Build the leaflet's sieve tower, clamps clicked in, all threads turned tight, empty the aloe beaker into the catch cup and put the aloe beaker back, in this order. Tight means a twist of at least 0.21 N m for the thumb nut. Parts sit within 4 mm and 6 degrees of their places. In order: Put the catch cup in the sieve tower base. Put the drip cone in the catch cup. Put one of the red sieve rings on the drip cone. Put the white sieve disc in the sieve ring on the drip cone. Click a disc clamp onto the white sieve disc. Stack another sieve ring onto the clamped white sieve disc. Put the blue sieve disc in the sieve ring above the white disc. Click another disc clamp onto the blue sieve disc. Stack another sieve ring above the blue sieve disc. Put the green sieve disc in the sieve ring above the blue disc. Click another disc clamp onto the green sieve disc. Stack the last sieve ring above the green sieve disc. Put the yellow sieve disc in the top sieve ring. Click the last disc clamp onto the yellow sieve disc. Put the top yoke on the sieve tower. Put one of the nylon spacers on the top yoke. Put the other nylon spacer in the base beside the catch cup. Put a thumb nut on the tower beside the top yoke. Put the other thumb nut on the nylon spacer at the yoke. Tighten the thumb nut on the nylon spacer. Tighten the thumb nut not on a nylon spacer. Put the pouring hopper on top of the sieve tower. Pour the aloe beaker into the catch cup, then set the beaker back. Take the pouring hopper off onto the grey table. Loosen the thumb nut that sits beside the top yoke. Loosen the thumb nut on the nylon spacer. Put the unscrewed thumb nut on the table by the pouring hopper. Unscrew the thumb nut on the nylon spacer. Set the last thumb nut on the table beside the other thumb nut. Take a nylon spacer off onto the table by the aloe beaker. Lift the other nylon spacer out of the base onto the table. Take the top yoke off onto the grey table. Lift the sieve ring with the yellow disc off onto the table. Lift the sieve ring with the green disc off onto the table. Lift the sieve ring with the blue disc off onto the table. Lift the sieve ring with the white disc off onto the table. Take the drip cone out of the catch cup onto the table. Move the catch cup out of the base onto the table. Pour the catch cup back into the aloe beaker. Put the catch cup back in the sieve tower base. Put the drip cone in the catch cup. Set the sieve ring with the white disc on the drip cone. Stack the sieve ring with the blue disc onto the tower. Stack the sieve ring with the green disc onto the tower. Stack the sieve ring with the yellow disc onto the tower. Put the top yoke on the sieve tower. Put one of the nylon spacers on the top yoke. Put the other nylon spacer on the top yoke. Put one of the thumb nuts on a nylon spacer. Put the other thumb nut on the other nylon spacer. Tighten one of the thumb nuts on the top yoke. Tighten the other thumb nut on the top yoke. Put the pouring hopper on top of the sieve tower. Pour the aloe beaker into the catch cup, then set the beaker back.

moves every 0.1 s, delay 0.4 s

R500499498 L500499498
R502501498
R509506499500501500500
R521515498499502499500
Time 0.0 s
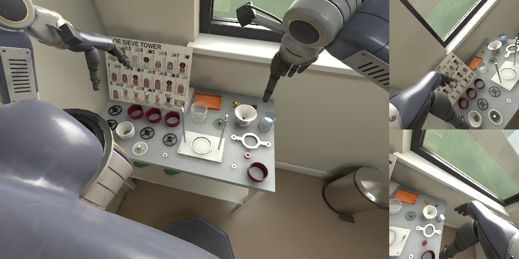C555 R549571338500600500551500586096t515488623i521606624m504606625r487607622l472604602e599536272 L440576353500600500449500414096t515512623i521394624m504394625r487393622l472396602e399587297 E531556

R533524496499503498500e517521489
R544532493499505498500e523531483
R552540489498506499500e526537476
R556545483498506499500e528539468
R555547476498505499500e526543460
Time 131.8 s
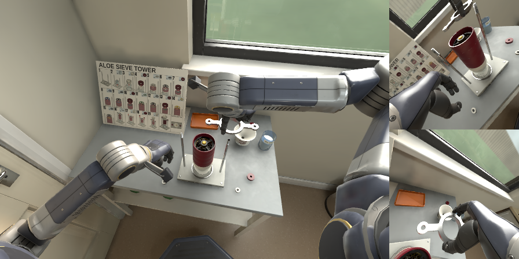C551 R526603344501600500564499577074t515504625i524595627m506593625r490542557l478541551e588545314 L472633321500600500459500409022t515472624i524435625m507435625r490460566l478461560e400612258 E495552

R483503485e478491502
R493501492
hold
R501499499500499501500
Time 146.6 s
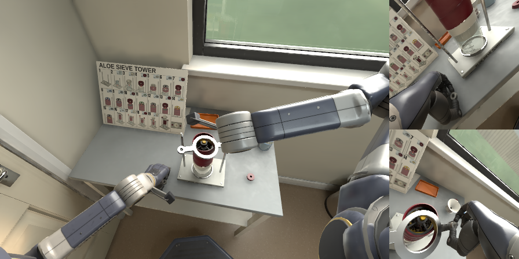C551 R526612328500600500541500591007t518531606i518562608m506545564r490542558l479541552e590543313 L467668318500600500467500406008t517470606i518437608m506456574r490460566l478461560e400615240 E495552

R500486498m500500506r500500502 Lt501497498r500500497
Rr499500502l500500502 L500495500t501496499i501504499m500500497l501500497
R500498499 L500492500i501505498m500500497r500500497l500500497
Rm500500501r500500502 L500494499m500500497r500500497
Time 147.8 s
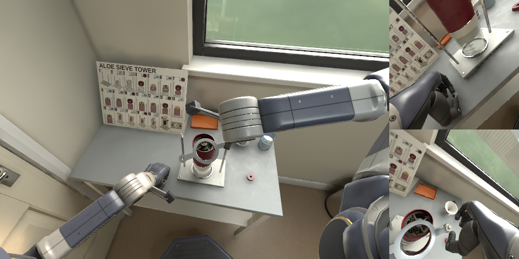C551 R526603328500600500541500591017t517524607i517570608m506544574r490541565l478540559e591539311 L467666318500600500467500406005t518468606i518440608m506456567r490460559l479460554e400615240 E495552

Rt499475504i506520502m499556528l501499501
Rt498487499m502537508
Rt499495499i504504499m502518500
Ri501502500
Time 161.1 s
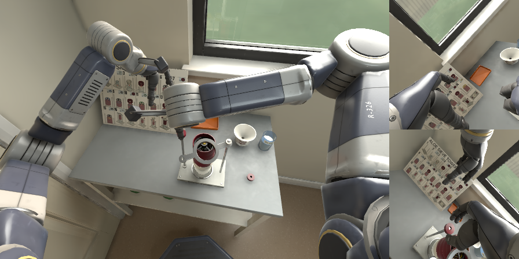C551 R488599334500600500490500600038t514520625i524572625m506573626r490543557l478541552e567539321 L469591367500600500459500409096t515512623i523398625m506394625r490460566l479461559e409581299 E495552

R553509512500493500500r500500502l500500502e558511467
R551514508500493500500e554515463
R549521503500493500500e547519460
R546528499500494500500r500499501e543522458
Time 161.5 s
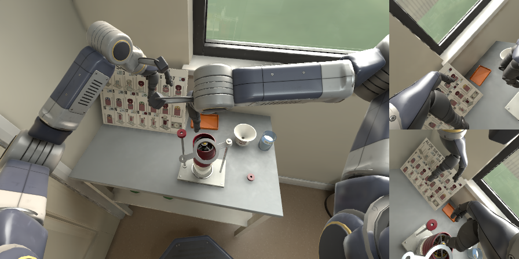C551 R502595338500600500485500599043t515517625i524576625m506576626r490541564l478540557e581536316 L470591367500600500459500409096t515512623i523398625m506394625r490460566l479461559e409581299 E495552

R542533495500494500500e536523458
R538537491500493500500e528521459
R533541487501493500500e522520461
R528543485501494500500
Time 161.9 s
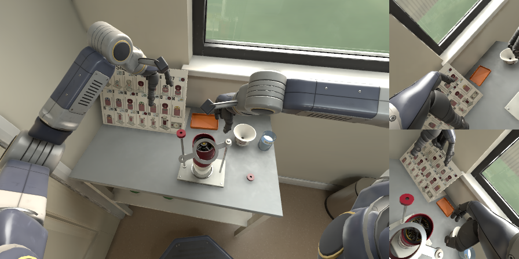C551 R523603342500600500474500597043t515517625i524576625m506576626r490541565l478540559e605543300 L469591367500600500459500409096t515512623i523398625m506394625r490460566l479461559e408581299 E495552

R525544483500494500500
R522546482500493500500
R520547481500493500500
R518547480500493499500e504517477
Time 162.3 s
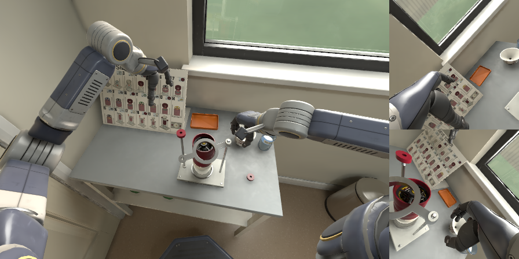C551 R539620338500600500465500594043t515517625i524576625m506576626r490540566l478540559e618552281 L469591367500600500459500409096t515512623i523398625m506394625r490460566l479461559e408581299 E495552

R517545480500494499500e502514481
R515541481500495500500
R511531486500496500500
R507520490
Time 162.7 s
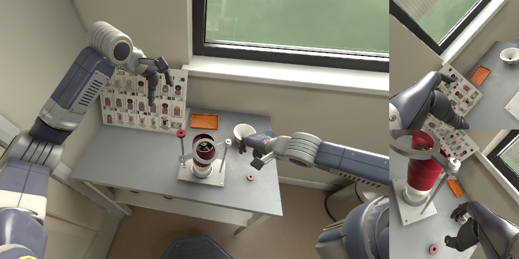C551 R549640331499600500455500589043t515517625i524576625m506576626r490540566l478540559e623562267 L469591367500600500459500409096t515512623i523398625m506394625r490460566l479461559e408581299 E495552

R503509495
R501503498
hold
hold
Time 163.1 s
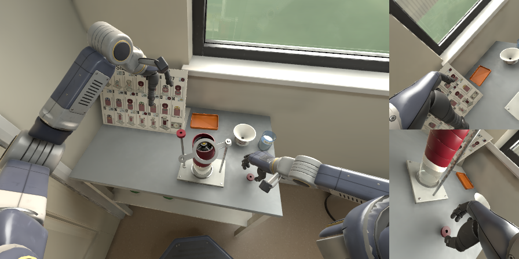C551 R555656324500600500449500586043t515517625i524576625m506576626r490540566l478540559e623568259 L469591367500600500459500409096t515512623i523398625m506394625r490460566l479461559e408581300 E495552

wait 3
R499498500
hold
R499499499
hold
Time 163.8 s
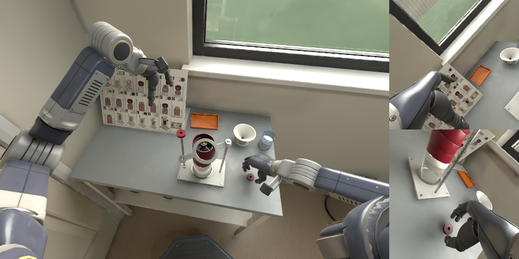C551 R555658323500600500449500586043t515517625i524576625m506576626r490540566l478540559e623570258 L469591367500600500459500409096t515512623i523398625m506394625r490460566l479461559e408581300 E495552

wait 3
R500505499
R500510498
R499511498
R500509498
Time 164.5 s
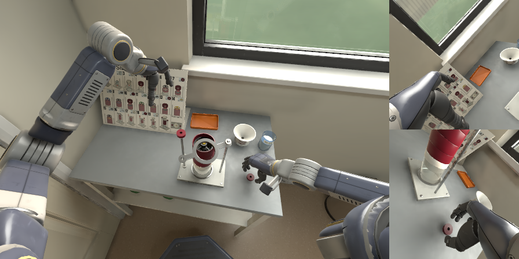C551 R555658323500600500449500586043t515517625i524576625m506576626r490540566l478540559e623570258 L469591367500600500459500409096t515512623i523398625m506394625r490460566l479461559e408581300 E495552

R499505498
hold
R500500499
hold
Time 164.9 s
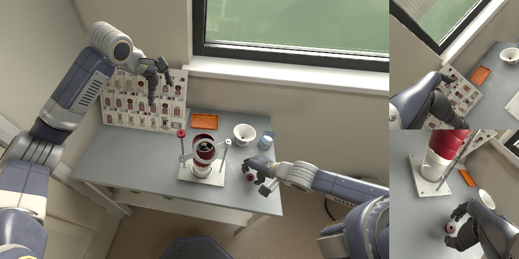C551 R555662323500600500449500586043t515517625i524576625m506576626r490540566l478540559e623573257 L469591367500600500459500409096t515512623i523398625m506394625r490460566l479461559e408581300 E495552

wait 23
Re498508494
Re496517485
Re494521481
Re492523480
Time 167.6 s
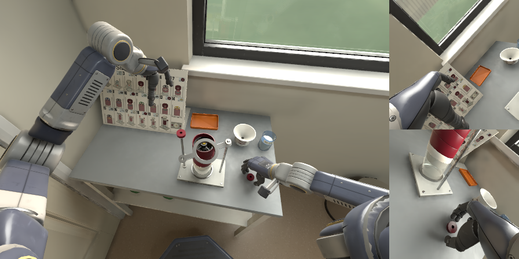C551 R555663323500600500449500586043t515517625i524576625m506576626r490540566l478540559e622574257 L469591367500600500459500409096t515512623i523398625m506394625r490460566l479461559e408581300 E495552

Rt500503500i500497500m500497500e490524480
Rt500512500i500489500m500488500e492517487
R500500500t500513500i500488500m500487500
Rt500502499i500499499m500498499
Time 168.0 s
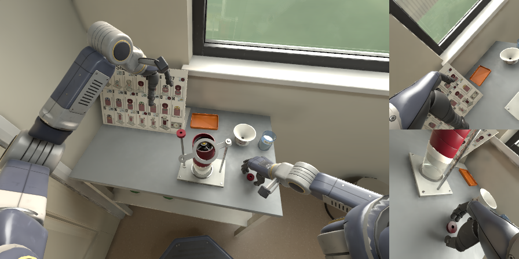C551 R555663323500600500449500586043t515517625i524576625m506576626r490540566l478540559e621580251 L469591367500600500459500409096t515512623i523398625m506394625r490460566l479461559e408581300 E495552

Rt500506498i500497499m500497498r500500499l501500499
Rt500510497i499496499m500496498r500500497l501500497
hold
Rr500500497
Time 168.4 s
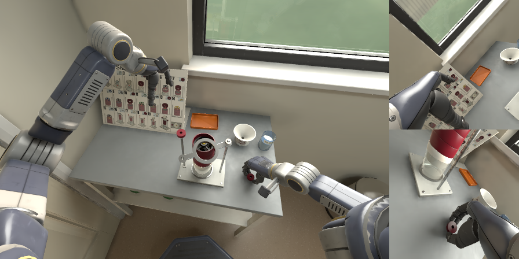C551 R555663323500600500449500586024t515527625i524566626m506566626r490540566l478540559e618586245 L469591367500600500459500409096t515512623i523398625m506394625r490460566l479461559e408581300 E495552

Rt501509498m500495498r500500497l501500498
R499498499t501506499i500497499m500496498l501501498
R499495499r500500497l500500498
R499484499500498500500m500496499r500500497l500500498
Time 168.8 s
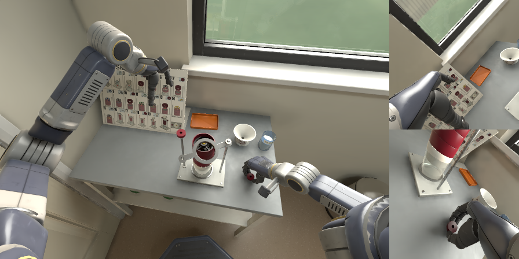C551 R555663323500600500449500586023t515528624i524566625m506566625r490540563l479540557e618586245 L469591367500600500459500409096t515512623i523398625m506394625r490460566l479461559e408581300 E495552

R498470499500495500500m500497499l500500498
R495458500500491500500
R492451500500489500500t500507498r500501499l500501498
R490452500500489500500
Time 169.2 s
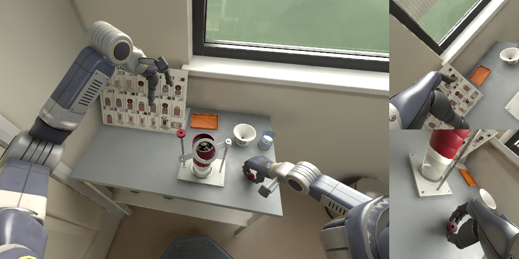C551 R555661323500600500449500586023t516528624i524566625m506566625r490540560l479540554e618586245 L469591367500600500459500409096t515512623i523398625m506394625r490460566l479461559e408581300 E495552

R490457500500490500500
R491464500500492500500t500509498i499496499m500495499r500501499l500501499
R493472500500493500500t500508498i499497499m500496499
R495481499500495500500t500506499
